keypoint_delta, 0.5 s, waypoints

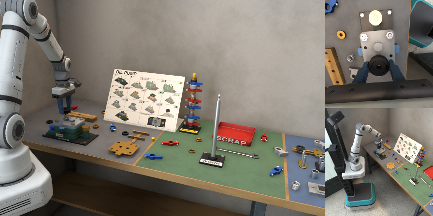R -451 521 1322, -1 100 1, -34 0 -94, 47. Base. Camera 1459, 1 35 94, 100 -3 0

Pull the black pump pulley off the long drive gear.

R675566438498501490504501508 B500500500
